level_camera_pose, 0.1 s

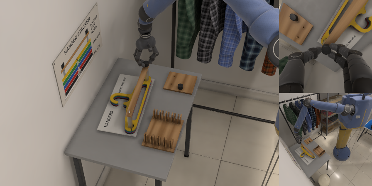R -13 1554 1807, 1 100 0, -96 1 -28, 20, tips 0 -23 176, 15 22 177, -15 19 177. Base. Camera 2504, -2 71 71, 100 3 0
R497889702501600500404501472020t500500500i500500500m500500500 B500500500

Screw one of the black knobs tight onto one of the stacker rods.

R497889701501600500402501521005t500515495i500488496m500489496
